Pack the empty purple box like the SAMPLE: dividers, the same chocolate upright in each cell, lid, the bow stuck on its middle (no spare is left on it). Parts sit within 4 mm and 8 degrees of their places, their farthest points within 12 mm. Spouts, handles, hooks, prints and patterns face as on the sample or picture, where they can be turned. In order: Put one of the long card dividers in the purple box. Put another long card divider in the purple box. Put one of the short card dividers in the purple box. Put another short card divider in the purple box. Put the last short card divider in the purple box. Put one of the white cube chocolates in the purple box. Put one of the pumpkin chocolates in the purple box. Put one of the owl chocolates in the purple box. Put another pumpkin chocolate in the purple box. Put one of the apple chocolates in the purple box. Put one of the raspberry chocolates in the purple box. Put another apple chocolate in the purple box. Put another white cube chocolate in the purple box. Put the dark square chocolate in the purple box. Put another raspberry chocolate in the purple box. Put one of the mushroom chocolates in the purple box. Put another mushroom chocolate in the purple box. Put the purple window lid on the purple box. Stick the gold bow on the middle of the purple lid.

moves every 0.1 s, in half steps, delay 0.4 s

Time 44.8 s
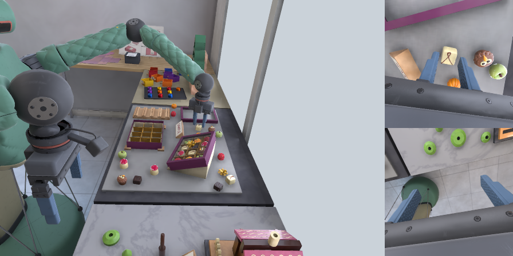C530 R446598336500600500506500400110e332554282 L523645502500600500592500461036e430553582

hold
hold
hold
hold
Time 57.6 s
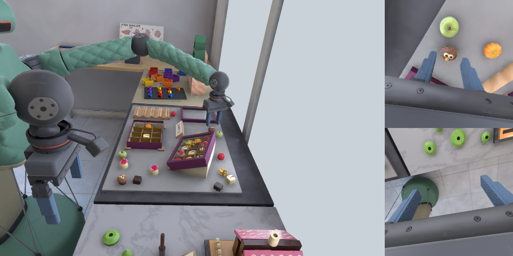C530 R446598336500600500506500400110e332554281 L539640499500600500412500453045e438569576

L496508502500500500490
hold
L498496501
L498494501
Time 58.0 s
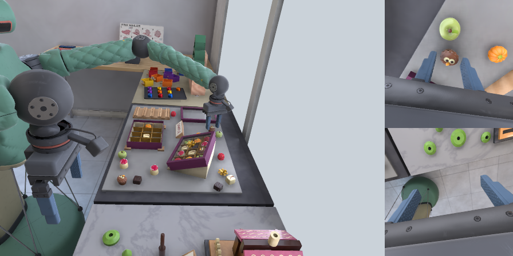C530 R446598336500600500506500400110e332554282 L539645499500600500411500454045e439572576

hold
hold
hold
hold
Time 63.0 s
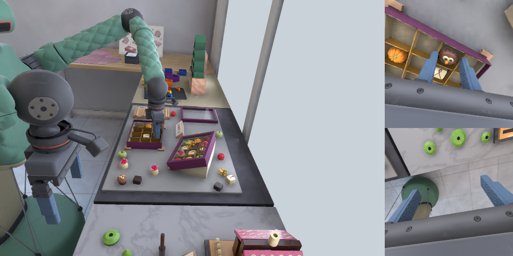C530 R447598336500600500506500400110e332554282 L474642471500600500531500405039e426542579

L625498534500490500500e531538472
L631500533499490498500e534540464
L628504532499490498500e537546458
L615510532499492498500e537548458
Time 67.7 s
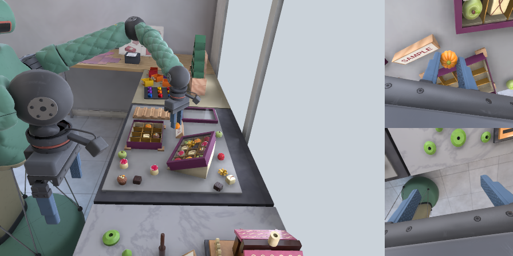C530 R446598336500600500506500400110e332554282 L493630471501600500434501425030e431551579

L422528471501586502500e518534487
L443522478501564502500
L465514488500538500500
L482504495498518501500
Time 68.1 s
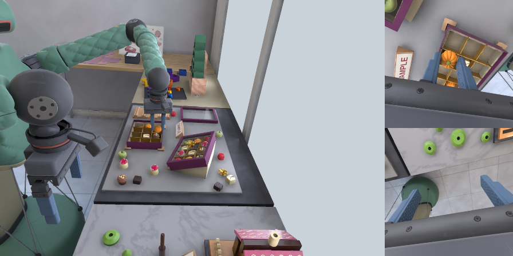C530 R446598336500600500506500400110e332554282 L475632464501600500401501487030e431554581

L491500500498506501500
hold
hold
L498508501500500500500
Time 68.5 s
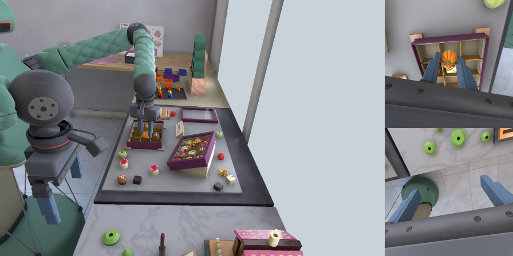C530 R447598336500600500506500400110e332554282 L464637460501600500404501527030e433558580

L498520501
L498528501
L499526503
L499518503
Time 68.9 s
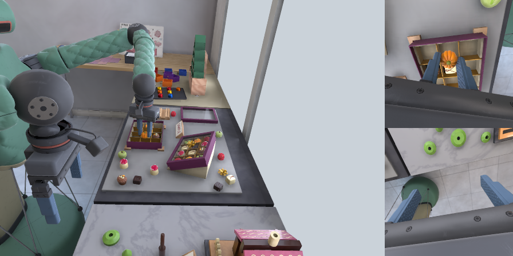C530 R446598336500600500506500400110e332554282 L464637460500600500404500528030e433559581

L499510503500500500504
L498502501
hold
hold
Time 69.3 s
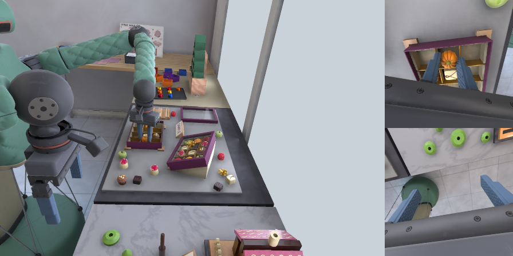C530 R446598336500600500506500400110e332554282 L464643460500600500404500529030e434562580

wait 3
L496482502
L499464503
L512450507500504500500e496482495
L531446514500506500508
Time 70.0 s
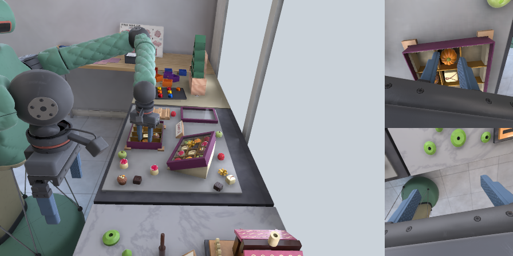C530 R446598336500600500506500400110e332554282 L464644460500600500404500529034e435562580

L562462523500512500500
L590484535500516500500
L612498544500520500500e512530497
L623498548499522498500e514528491
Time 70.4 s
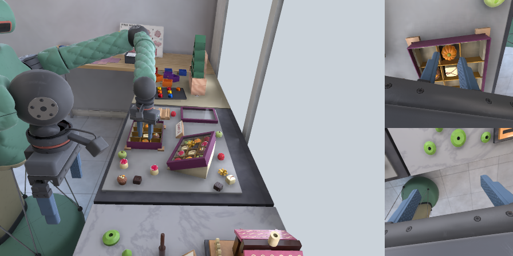C530 R446598336500600500506500400110e332554282 L465639460500600500404500529034e434560581

L624496547499524498500e518530482
L624496545501524497500e521534474
L624498547501524497500e524534466
L624502547501524497500e527534458
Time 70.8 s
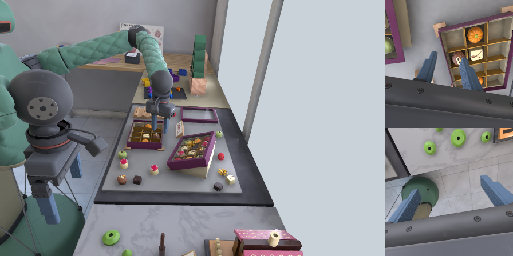C530 R446598336500600500506500400110e332554282 L483634466499600500408499539042e434562582

L624508547499524498500e529538453
L622516546499522498500e532540442
L617522546501520497500e532546438
L605522539501520497500e533546431
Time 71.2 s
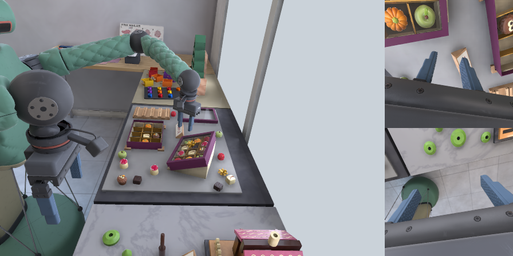C530 R446598336500600500506500400110e332554282 L509634476500600500416500555042e436567579

L578518529501516497500
L552510520501510497500
L520502510
L504498505
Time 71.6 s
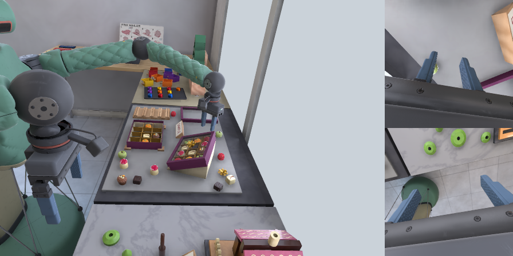C530 R447598336500600500506500400110e332554282 L535637485499600500426500567042e441574571

hold
hold
hold
L498498501
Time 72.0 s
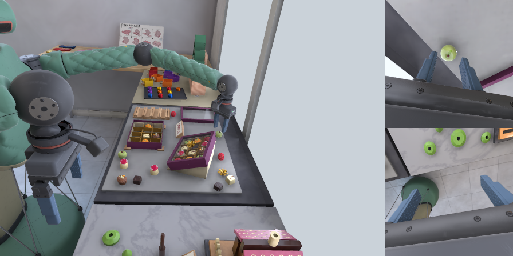C530 R447598336500600500506500400110e332554282 L547640489500600500431500573042e444578565

hold
L497498499
hold
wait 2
L497496504500490500500
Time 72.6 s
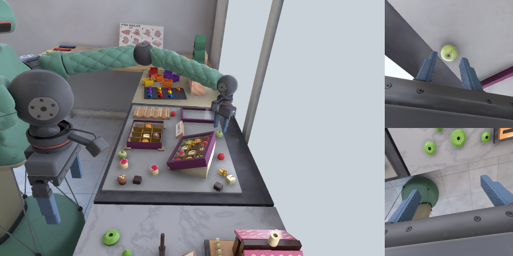C530 R446598336500600500506500400110e332554282 L547640489500600500431500573042e444578565

L497496504500476500500
L499496503500452500500
L499496503498430501500
L499496503498420501500
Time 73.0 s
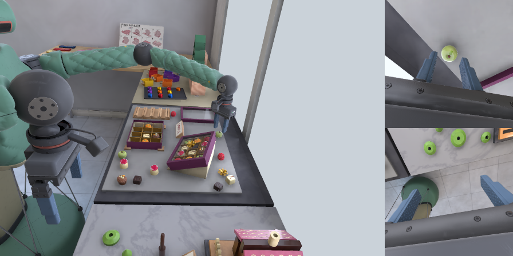C530 R446598336500600500506500400110e332554282 L547641489500600500431500573042e444578565

L497496504500420500500
L496496502500438500500e504498480
L498498501499462498500
L498508501499482498500
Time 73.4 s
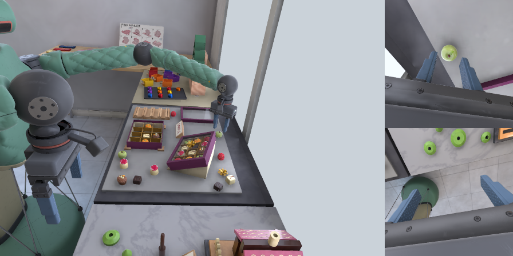C530 R446598336500600500506500400110e332554282 L547640489500600500412500548042e444578564

L496520502500494500500
L497528504
L499528503
L498520501
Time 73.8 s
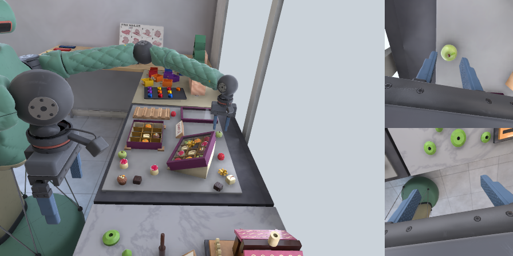C530 R446598336500600500506500400110e332554282 L547640489500600500400500506042e444576564

L498508501500500500489
L496498502
hold
hold
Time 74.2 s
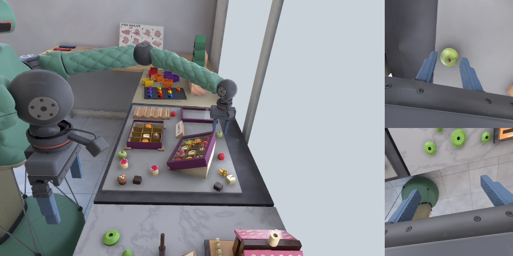C530 R447598336500600500506500400110e332554282 L547646490500600500400500503042e444578564

L498496501
hold
hold
hold
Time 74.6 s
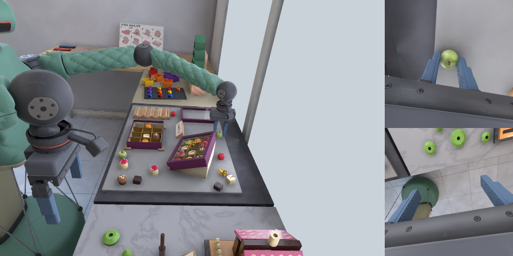C530 R446598336500600500506500400110e332554281 L547647489500600500400500503031e444579564

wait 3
L497496504
hold
hold
L496496502
hold
L496492500
L482478495500496500500
L463460487500488500500
L431434475499476498500
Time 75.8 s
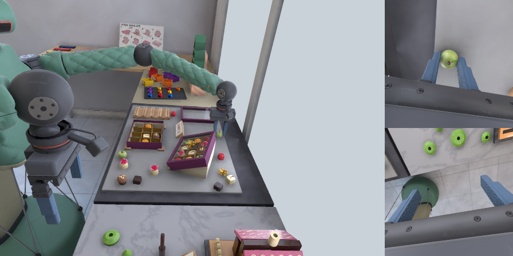C530 R446598336500600500506500400110e332554282 L547647490500600500400500503031e444579564

L404420466499468498500
L384430456500460500500e477444526
L372454450499456503500e477448522
L369478449499454503500
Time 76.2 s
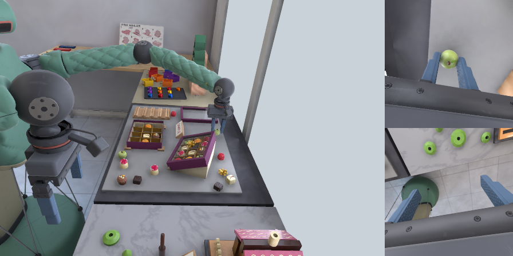C530 R447598336500600500506500400110e332554282 L542642488500600500400500497031e443576566

L365492449499454503500
L364502447501454502500
L364508448500452500500e490472498
L369518449498454501500e495474489
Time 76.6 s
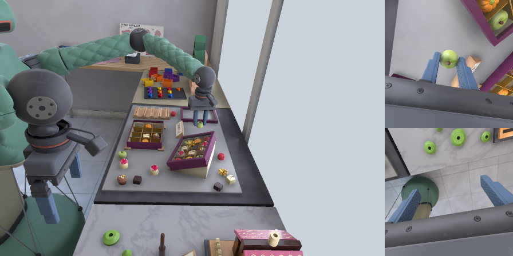C530 R446598336500600500506500400110e332554281 L518630478501600500405501469031e437563575

L381528455499458503500
L411526467499470503500
L440520477499480503500
L472508491
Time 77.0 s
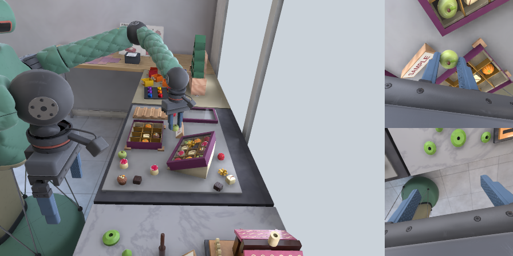C530 R446598336500600500506500400110e332554282 L491631467501600500420501440031e433556578

L488502499
L496498502500500500500
hold
L498500501
